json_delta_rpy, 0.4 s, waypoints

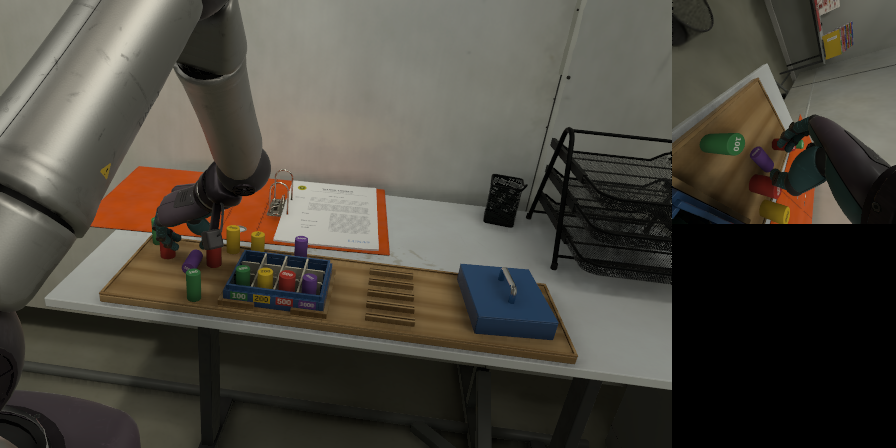R 640 -40 72, 52 -5 -85, 11 99 0, 33, tips 15 23 124, 24 71 125, 6 71 125, -10 40 66, -21 39 60. Base. Camera -205 -222 538, 90 -7 -44, -4 -100 8

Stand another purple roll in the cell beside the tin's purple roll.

{"arm": {"position": {"x": 0.4, "y": -0.7, "z": -38.3}, "rotation": {"roll": 0.0, "pitch": 0.1, "yaw": -0.1}, "thumb": {"thumb_x": -0.1, "thumb_y": 0.2, "thumb_z": 0.0}, "index": {"index_x": -0.2, "index_y": 0.5, "index_z": -0.2}, "middle": {"middle_x": 0.0, "middle_y": 0.6, "middle_z": -0.1}, "ring": {"ring_x": 0.0, "ring_y": 0.0, "ring_z": 0.1}, "little": {"little_x": 0.5, "little_y": 0.2, "little_z": -0.9}}, "base": {"forward": -0.1, "left": 0.4, "turn_left": 0.0}}
